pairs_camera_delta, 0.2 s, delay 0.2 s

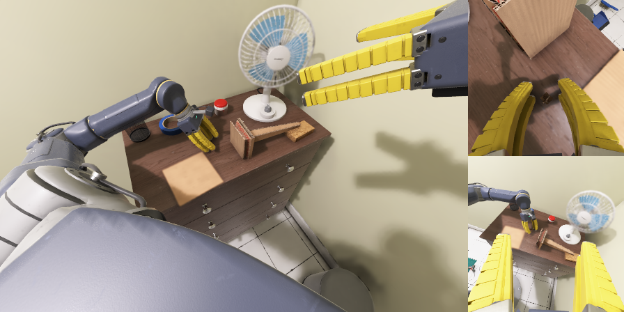R 144 -131 255, -49 -23 84, 77 -57 29, 110. L -87 -53 691, 50 58 64, -12 78 -62, 45. Camera 528, 0 -62 -78

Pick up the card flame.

R: position x=+0 y=+0 z=+0 | L: position x=+0 y=+0 z=+0 rotation rx=+0.0 ry=-0.3 rz=-0.4 grip=-38
